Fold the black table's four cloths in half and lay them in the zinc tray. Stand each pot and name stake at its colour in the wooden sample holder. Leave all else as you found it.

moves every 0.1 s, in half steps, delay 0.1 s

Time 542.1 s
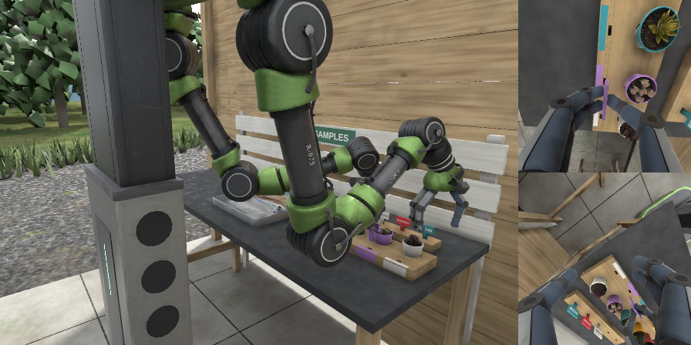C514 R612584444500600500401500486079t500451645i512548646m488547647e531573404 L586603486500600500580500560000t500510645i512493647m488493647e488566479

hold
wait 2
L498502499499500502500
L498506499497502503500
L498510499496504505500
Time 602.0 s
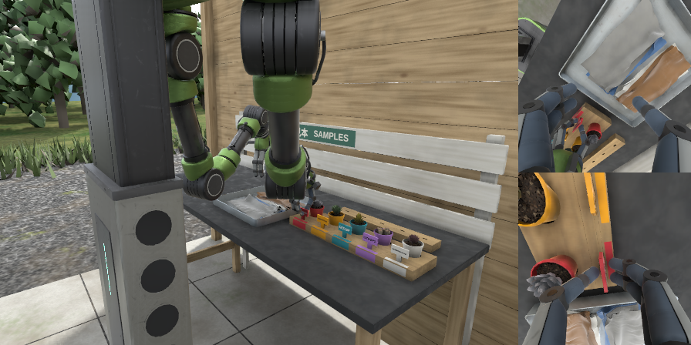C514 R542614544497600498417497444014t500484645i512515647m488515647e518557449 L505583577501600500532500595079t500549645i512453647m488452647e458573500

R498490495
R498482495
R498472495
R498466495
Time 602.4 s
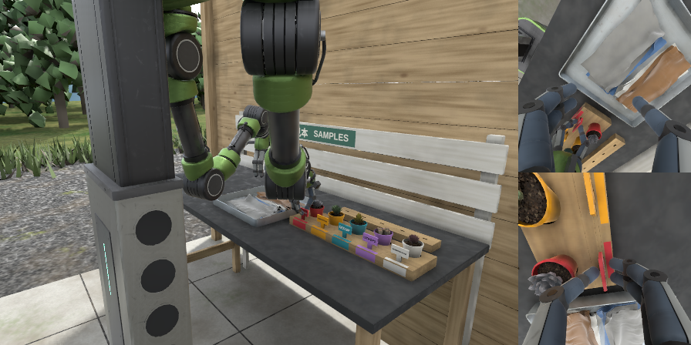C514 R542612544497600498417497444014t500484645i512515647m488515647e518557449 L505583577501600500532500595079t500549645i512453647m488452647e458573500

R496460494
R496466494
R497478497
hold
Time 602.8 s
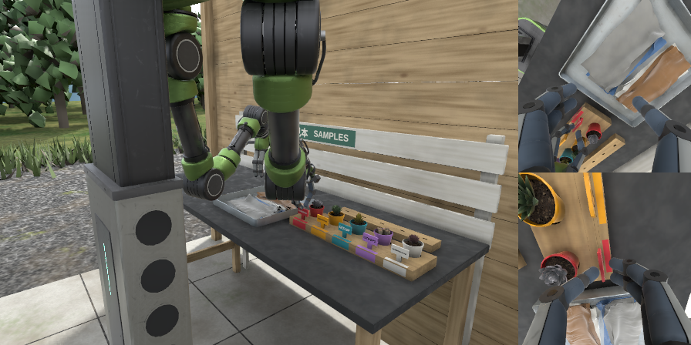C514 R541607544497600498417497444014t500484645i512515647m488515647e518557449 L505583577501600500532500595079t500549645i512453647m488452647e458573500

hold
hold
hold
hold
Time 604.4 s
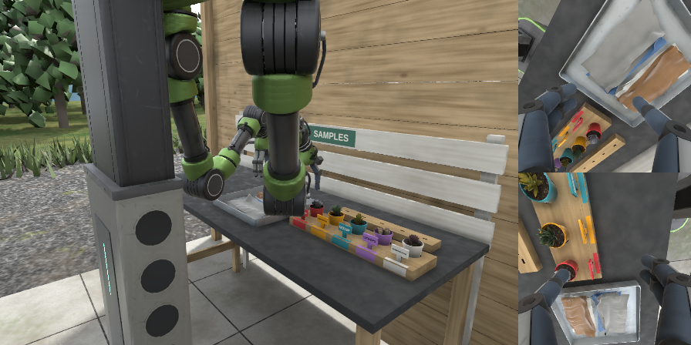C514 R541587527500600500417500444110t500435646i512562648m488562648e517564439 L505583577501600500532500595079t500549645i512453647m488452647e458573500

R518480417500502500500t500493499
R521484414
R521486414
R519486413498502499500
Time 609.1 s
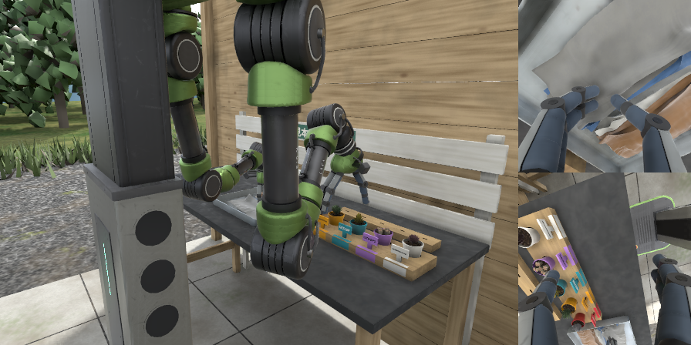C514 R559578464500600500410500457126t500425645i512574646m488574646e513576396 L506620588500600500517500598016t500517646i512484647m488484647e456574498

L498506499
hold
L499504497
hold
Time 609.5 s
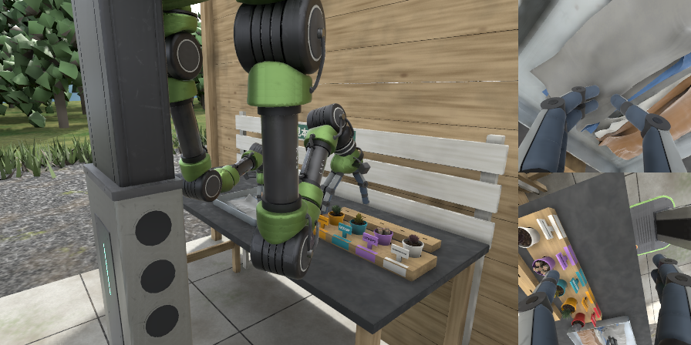C514 R559578464500600500410500457126t500425645i512574646m488574646e513576396 L505621588500600500517500598016t500517646i512484647m488484647e456574498

L499502497
hold
hold
L501500498
hold
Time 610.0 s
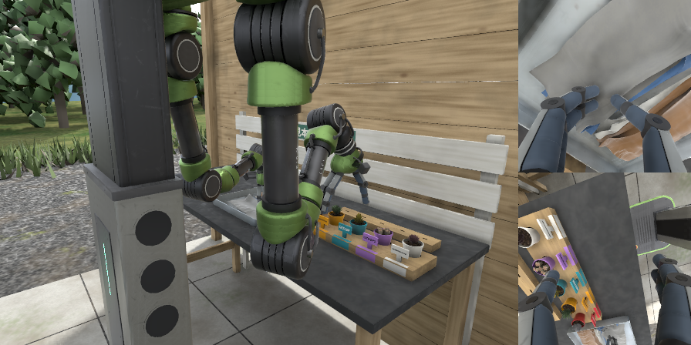C514 R559578464500600500410500457126t500425645i512574646m488574646e513576396 L505622588500600500517500598016t500517646i512484647m488484647e456574498

L501500498
L498500499
hold
L499500497
L499500497
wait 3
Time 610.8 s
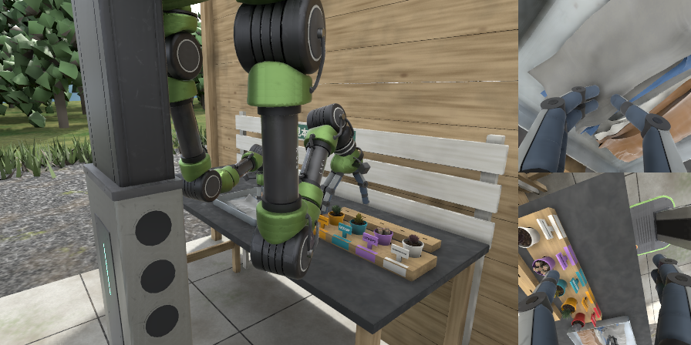C514 R559578464500600500410500457126t500425645i512574646m488574646e513576396 L505622588500600500517500598016t500517646i512484647m488484647e456574498

L501500498
L501502498
hold
L498502499
hold
L499502497
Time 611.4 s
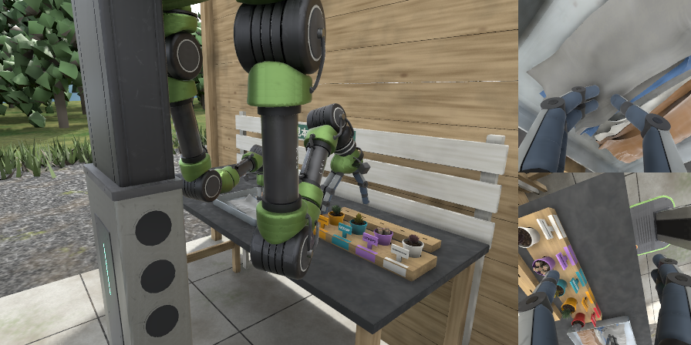C514 R559578464500600500410500457126t500425645i512574646m488574646e513576396 L506623588500600500517500598016t500517646i512484647m488484647e456574498

hold
hold
L499500497
hold
L498502499
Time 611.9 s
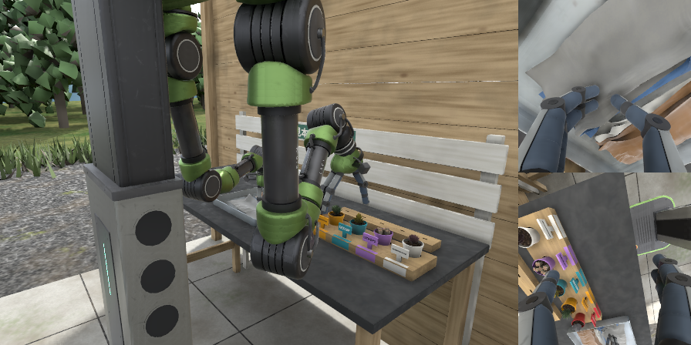C514 R559578464500600500410500457126t500425645i512574646m488574646e513576396 L505623588500600500517500598016t500517646i512484647m488484647e456574498

hold
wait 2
L501500498
L501502498
L503502499
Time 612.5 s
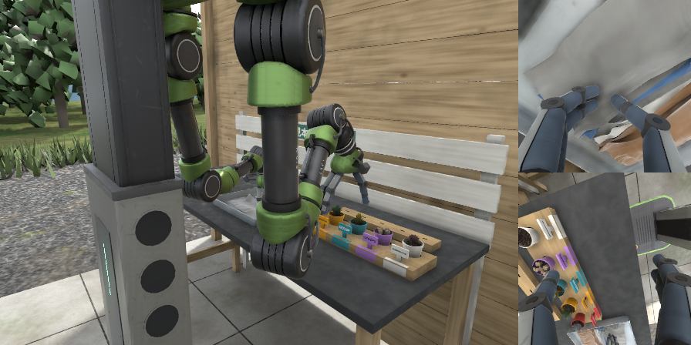C514 R559578464500600500410500457126t500425645i512574646m488574646e513576396 L505624588500600500517500598016t500517646i512484647m488484647e456574498

L504500499500498500500
L508498501
L508498501500496500500
L508498501
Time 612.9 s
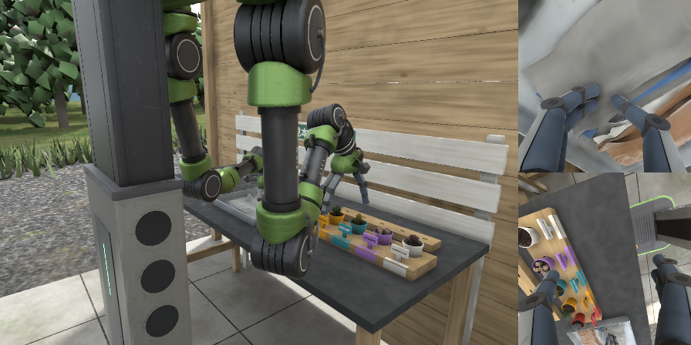C514 R559578464500600500410500457126t500425645i512574646m488574646e513576396 L506624588500600500517500599016t500517646i512484647m488484647e456574499

L506500500500496500500
L508498501
L506498502500496500500
L506498502
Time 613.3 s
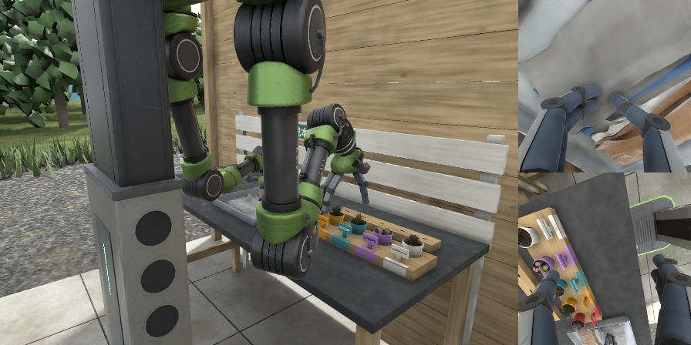C514 R559578464500600500410500457126t500425645i512574646m488574646e513576396 L508624589500600500515500599016t500517646i512484647m488484647e457573500

hold
L501498498
hold
hold
L493494496500502500500
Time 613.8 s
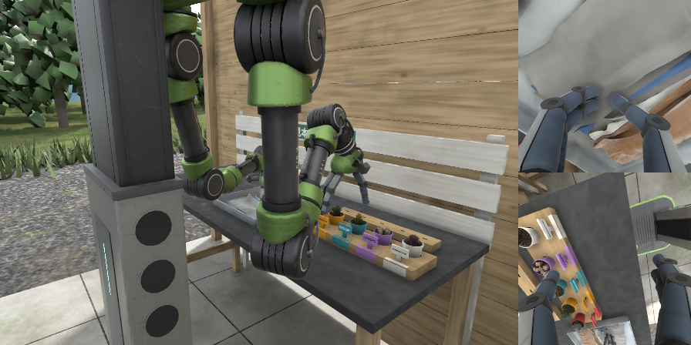C514 R559578464500600500410500457126t500425645i512574646m488574646e513576396 L508624589500600500513500599016t500517646i512484647m488484647e458573500

L489492494500504500500
L482492492500506500500
L478494490500506500500
L478502490
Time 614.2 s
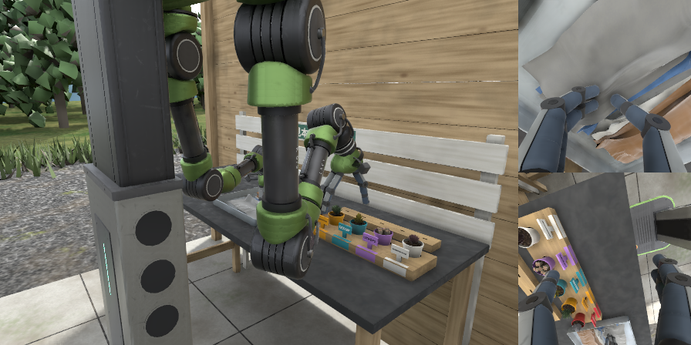C514 R559578464500600500410500457126t500425645i512574646m488574646e513576396 L507623589500600500516500599016t500517646i512484647m488484647e457574499

L484506492
L491506497
hold
hold
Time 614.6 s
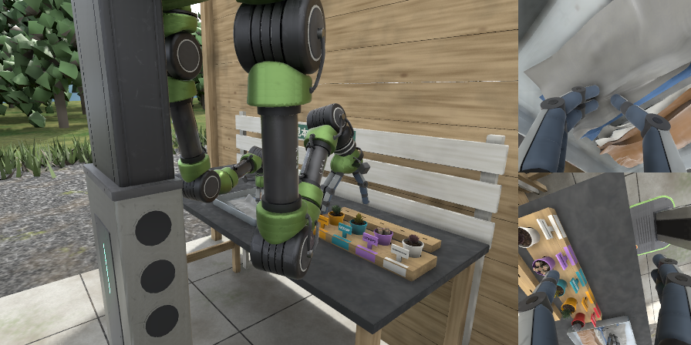C514 R559578463500600500410500457126t500425645i512574646m488574646e513576396 L504624588500600500517500599016t500517646i512484647m488484647e455574497

L499500497
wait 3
L501500498
L501502498
hold
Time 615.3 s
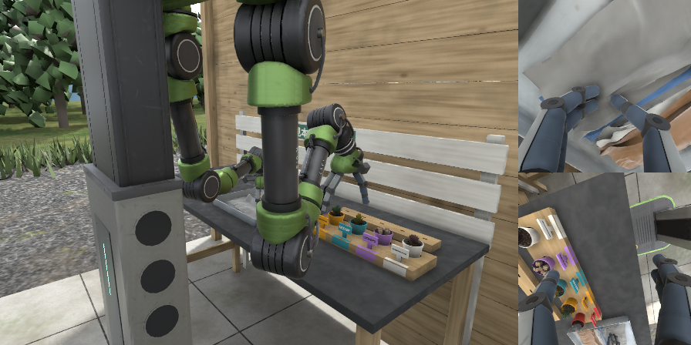C514 R559578464500600500410500457126t500425645i512574646m488574646e513576396 L504625588500600500517500599016t500517646i512484647m488484647e455574497

L498502499
hold
hold
L499502497
hold
L499500497
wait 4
Lm500499500
hold
hold
L502500501
L504500501502498501500
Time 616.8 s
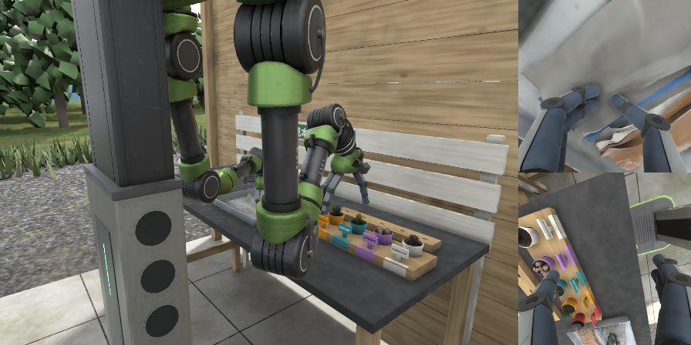C514 R559578463500600500410500457126t500425645i512574646m488574646e513576396 L504625588500600500517500599016t500517646i512484646m488484646e455574497

L508500501m500499501
L510500501500496500500
L510500501
L508500503500496500500i500499500
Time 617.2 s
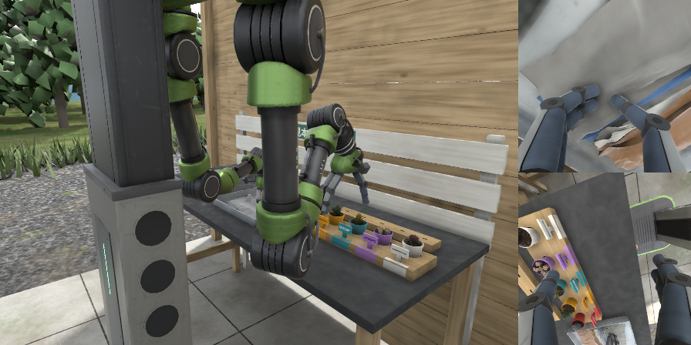C514 R559578463500600500410500457126t500425645i512574646m488574646e513576396 L505625588500600500516500599016t500517646i512484647m488484647e456574498

L508500503
L508500501
L506500500500498500500
hold
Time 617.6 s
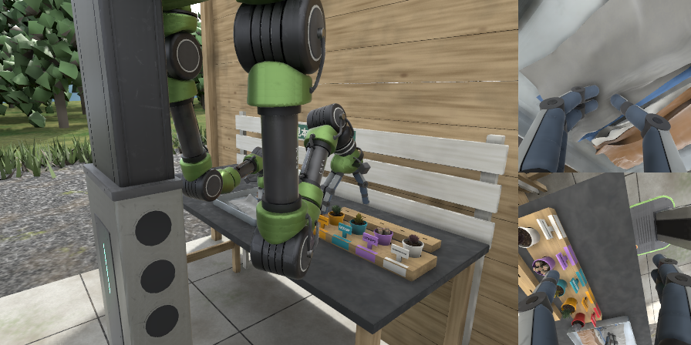C514 R559578463500600500410500457126t500425645i512574646m488574646e513576396 L506625589500600500514500599016t500517646i512484646m488484647e457574499

hold
hold
L497500497i500500501
L493500496501502498500m500501500
L491500495
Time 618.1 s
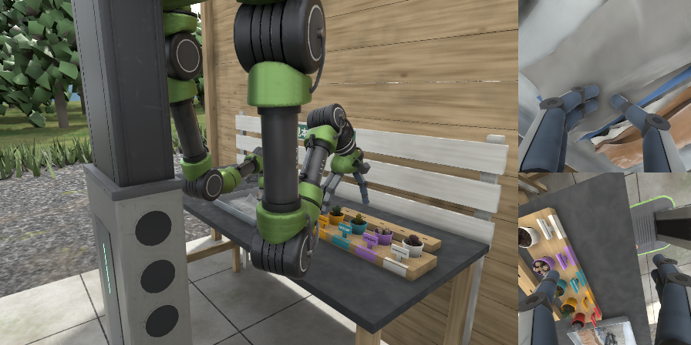C514 R559578463500600500410500457126t500425645i512574646m488574646e513576396 L507625589500600500513500599016t500517646i512484647m488484647e457573499

L489500494500504500500
L489500494m500499500
L489502494500504500500
L489502496500504500500i500499500
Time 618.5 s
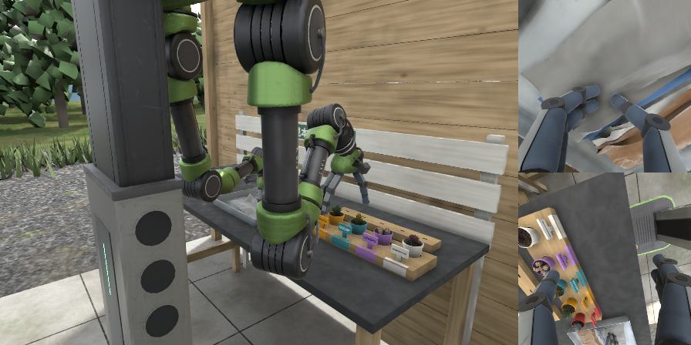C514 R559578463500600500410500457126t500425645i512574646m488574646e513576396 L505625588500600500515500599015t500517646i512484647m488485647e456574498

L491500497
L492500497
hold
hold
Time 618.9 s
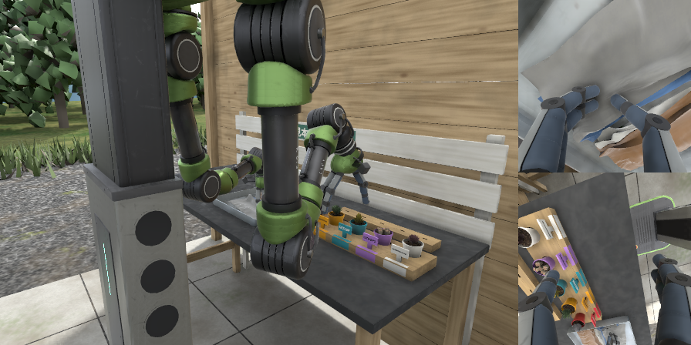C514 R559578463500600500410500457126t500425645i512574646m488574646e513576396 L504625588500600500517500599015t500517646i512484647m488484647e455574497

hold
L499498497m500499500
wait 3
L503498499i500498500
L504498499
L508498503502498501500
L508498503502496501500
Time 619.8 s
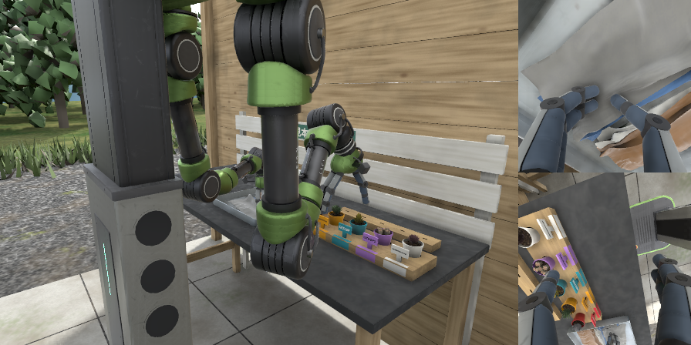C514 R559578464500600500410500457126t500425645i512574646m488574646e513576396 L504625588500600500517501599016t500517646i512484646m488484646e455574497

L508498503
L508498501500496500500i500500501m500501500
L508498501
L508498501501496498500
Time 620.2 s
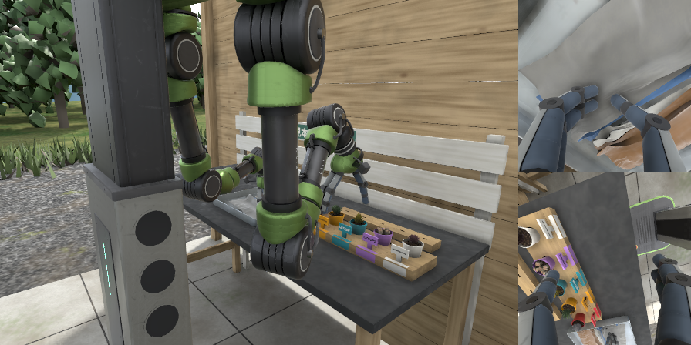C514 R559578464500600500410500457126t500425645i512574646m488574646e513576396 L506625588499600500515500599017t500517646i512483647m488484646e456574498

Li500501500
hold
L501498498500500500500
hold
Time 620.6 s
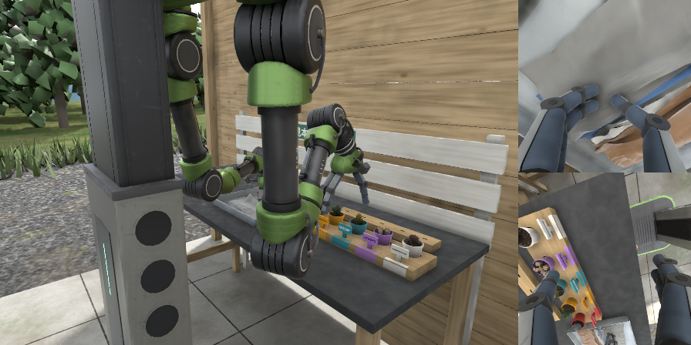C514 R559578464500600500410500457126t500425645i512574646m488574646e513576396 L507625588500600500513500599016t500517646i512483647m488484646e457574499

Li500501499
hold
L498500499
L498502499
hold
L495500496500502500500
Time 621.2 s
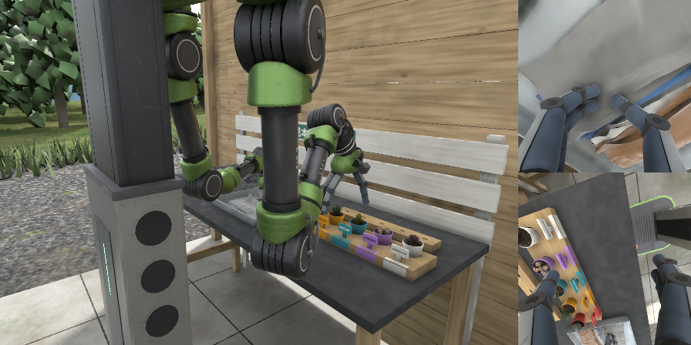C514 R559578464500600500410500457126t500425645i512574646m488574646e513576396 L507625589500600500513500599015t500517646i512485646m488484646e457574499

L493500496i500499501
L491500495500502500500m500499500
L491500495500502500500
L491500495
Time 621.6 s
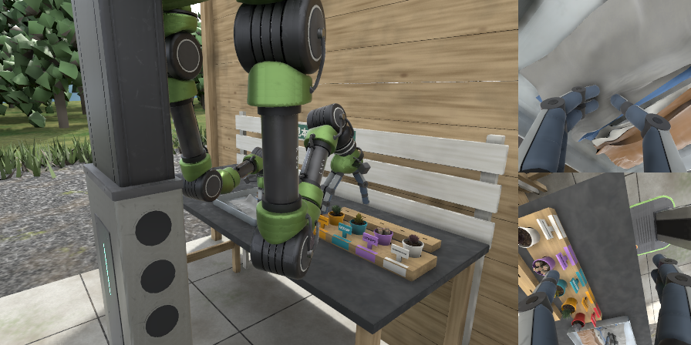C514 R559578463500600500410500457126t500425645i512574646m488574646e513576396 L506625588500600500514500599015t500517646i512484647m488484646e456574498

L491500495500504500500
L491500495
Lm500499501
L494500498
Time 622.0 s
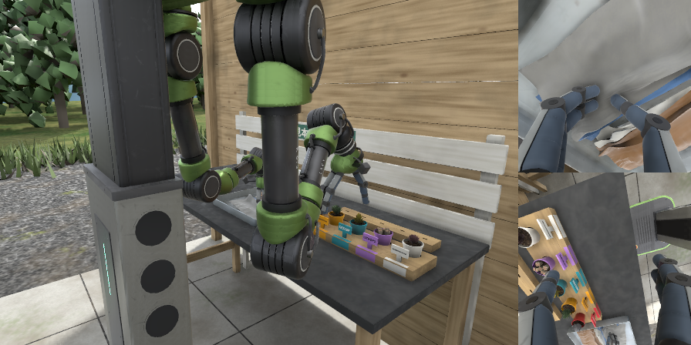C514 R559578463500600500410500457126t500425645i512574646m488574646e513576396 L505625588500600500516500599015t500517646i512485647m488484646e456574498

L496496499
L498488499
L499478497i500499500
L501468498
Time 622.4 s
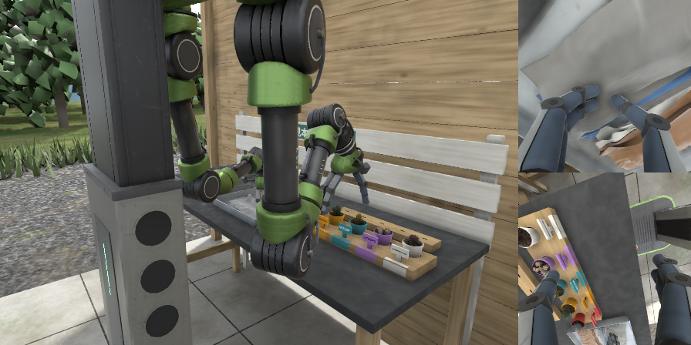C514 R559578464500600500410500457126t500425645i512574646m488574646e513576396 L504624588500600500516500599016t500517646i512484647m488483647e455574497

L499468497m500501500
hold
hold
hold
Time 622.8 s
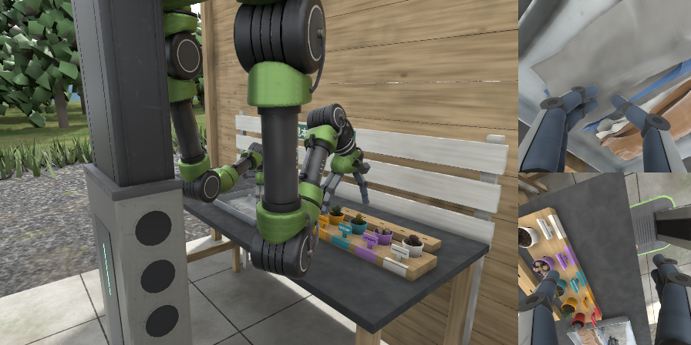C514 R559578464500600500410500457126t500425645i512574646m488574646e513576396 L504620587500600500516500599016t500517646i512484647m488484647e455574497

Li500501500
hold
L499496497t500504500i500497500m500496500
L498490495500496500500t500508500i500492500m500492500
L495484490500490500500
L492478487500484500500
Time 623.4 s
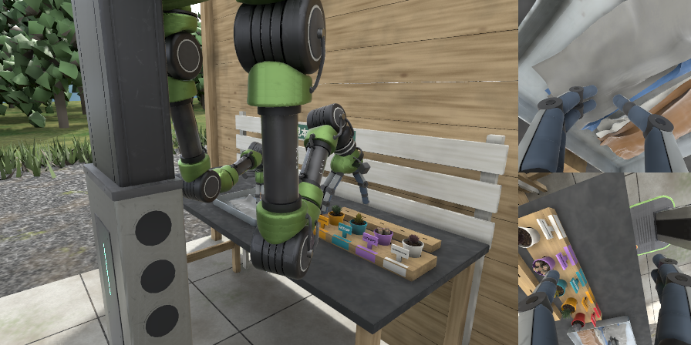C514 R559578464500600500410500457126t500425645i512574646m488574646e513576396 L504619587500600500515500599025t500522646i512480647m488480647e455574497

L491474484500480500500
L491472482500478500500
L490472480500476500500
L487480477500476500500
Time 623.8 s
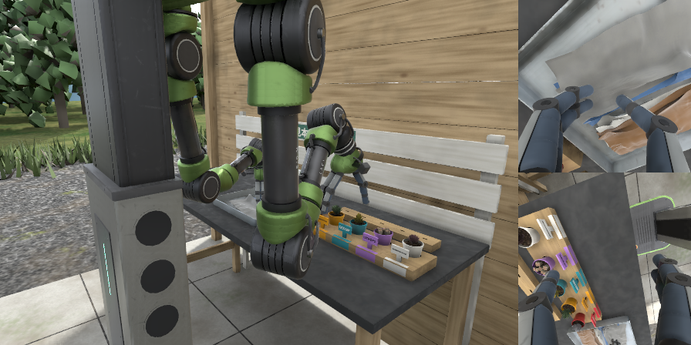C514 R559578464500600500410500457126t500425645i512574646m488574646e513576396 L503615585500600500503500600031t500525646i512476647m488476647e455574496

L483488475500474500500
L482496473500474500500
L483498471500472500500
L483502471498472499500
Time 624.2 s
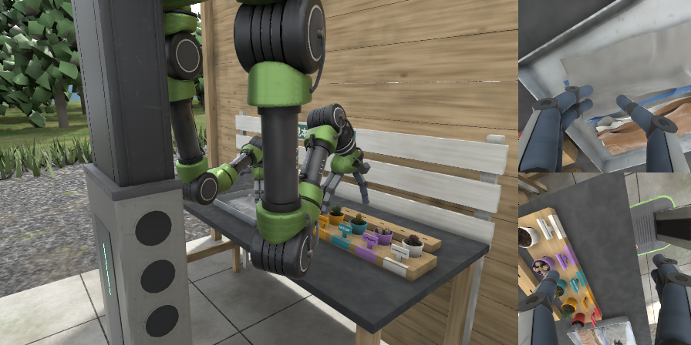C514 R559578464500600500410500457126t500425645i512574646m488574646e513576396 L500613581500600500488500599031t500525646i512476647m488476647e454575494

L484500471498472499500
L484500471498472499500
L483500471497474501500
L482500473497474501500
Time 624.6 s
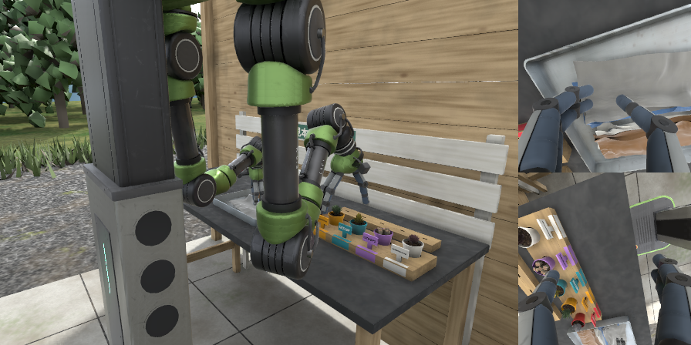C514 R559578464500600500410500457126t500425645i512574646m488574646e513576396 L497614576501600499472501596031t500525646i512476647m488476647e452575491

L484502473498476499500
L485510476498476499500
L487520477498478499500
L490526480500482500500
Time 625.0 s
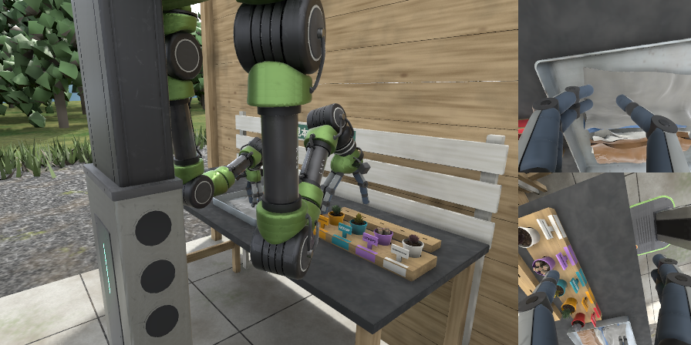C514 R559578463500600500410500457126t500425645i512574646m488574646e513576396 L495615572501600498458502591031t500525646i512476647m488476647e451576489

L491526482500484500500
L494518487
hold
hold
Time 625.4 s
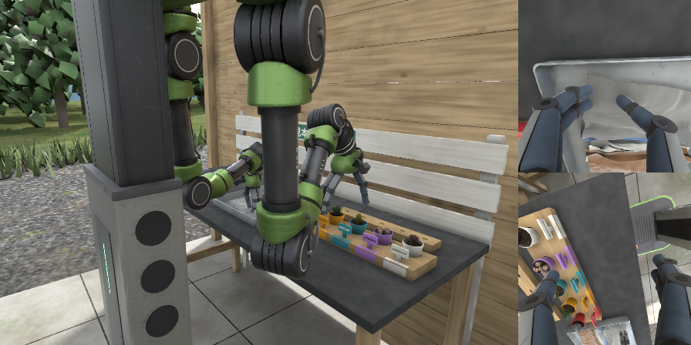C514 R559578463500600500410500457126t500425645i512574646m488574646e513576396 L493619569501600498451502587031t500525646i512476647m488476647e450576487

hold
L499502497
L497506497498498499500
L495510496
L493512496
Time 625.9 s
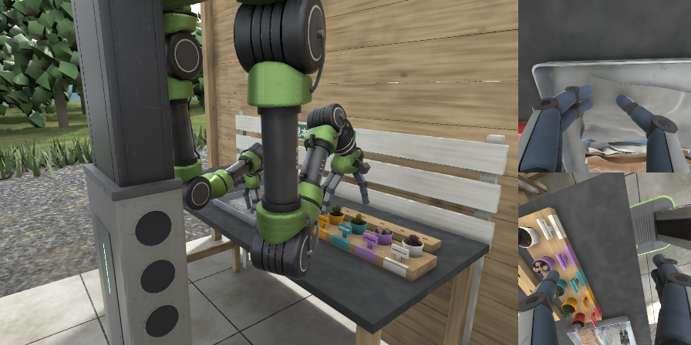C514 R559578464500600500410500457126t500425645i512574646m488574646e513576396 L493620569502600497450503587031t500525646i512476647m488476647e450576487

L495514496
L495514496
L496514499
L498514499
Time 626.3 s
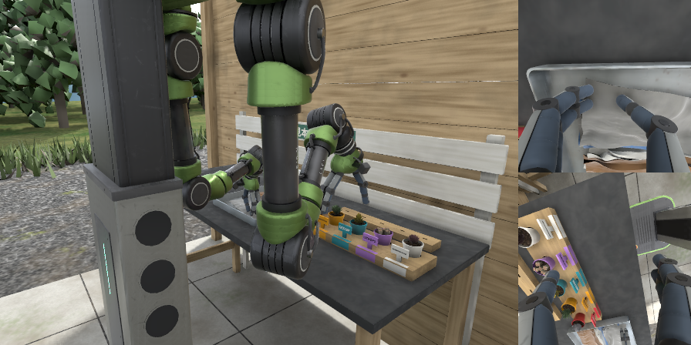C514 R559578463500600500410500457126t500425645i512574646m488574646e513576396 L492622569502600497450503586031t500525646i512476647m488476647e449576486

L500514500
L501512498
hold
L499502497
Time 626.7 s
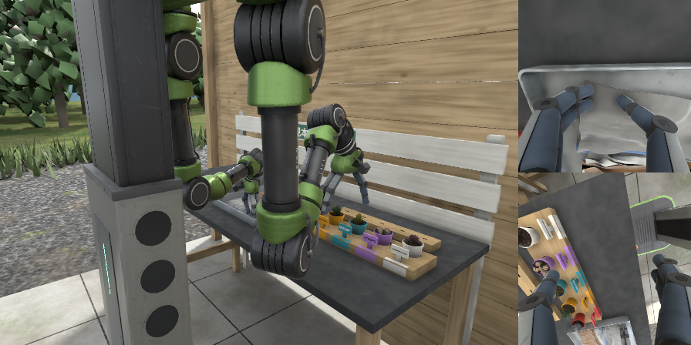C514 R559578464500600500410500457126t500425645i512574646m488574646e513576396 L493625569502600497450503586031t500525646i512476647m488476647e449576486

hold
hold
L499502497
L499506497
L499510497
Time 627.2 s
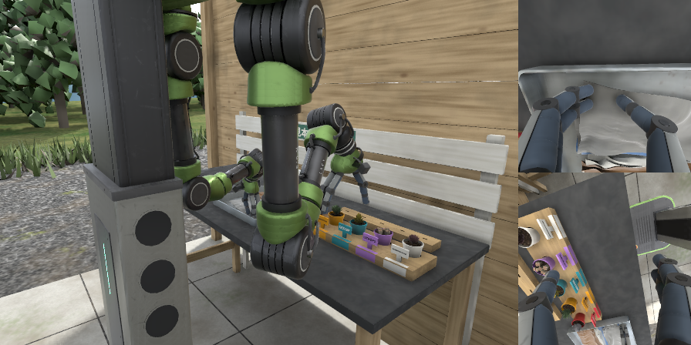C514 R559578463500600500410500457126t500425645i512574646m488574646e513576396 L492625569502600497450503586031t500525646i512476647m488476647e449576486

L500510500
L501510498
L501508498
L499506497
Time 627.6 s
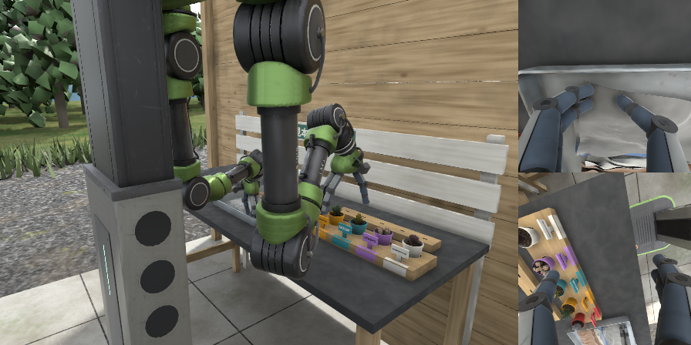C514 R559578463500600500410500457126t500425645i512574646m488574646e513576396 L492626569502600498450503586031t500525645i512476647m488476647e449576486

Lm500499500
hold
Lt500501501
L499504497
hold
Lt500502501
hold
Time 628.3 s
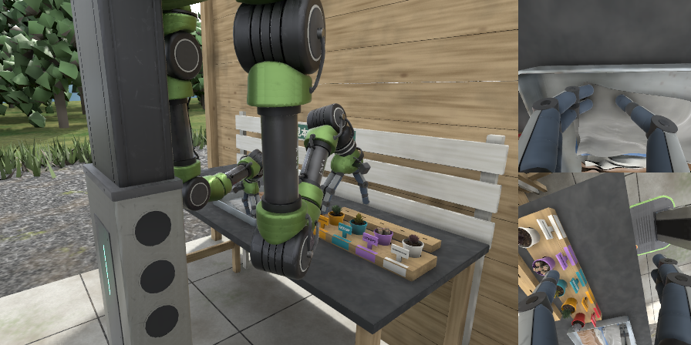C514 R559578463500600500410500457126t500425645i512574646m488574646e513576396 L492626569501600498450503586031t500525646i512476647m488476647e449576486

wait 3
L501506498502500501500
L501506498503500503500
L499504497505500504500
Lt500502500
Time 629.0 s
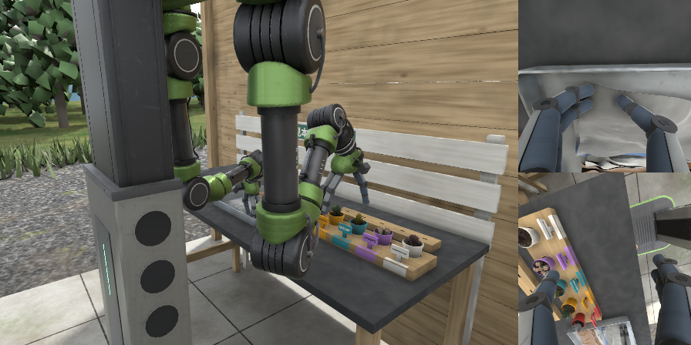C514 R559578463500600500410500457126t500425645i512574646m488574646e513576396 L493626569500600499450501586031t500525646i512476647m488476646e449576486

L498504499t500502500
L498506499
hold
L498504499
hold
Lt500501500
Lt500501500i500499501
Lt500499500i500498501
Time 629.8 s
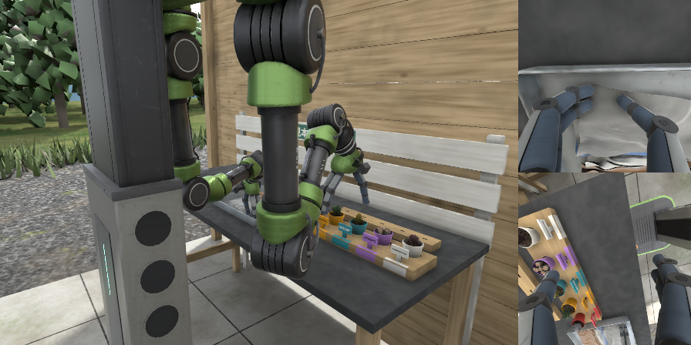C514 R559578463500600500410500457126t500425645i512574646m488574646e513576396 L493626569500600500450500586032t500525646i512476646m488476646e449576486

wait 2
Lm500499501
hold
Lt500497499i500502500m500501500
Lt500491498i500506499m500506499
Lt500487495i500510497m500510497
Lt500489496i500509497
L498504499t500490497i500509498m500509498
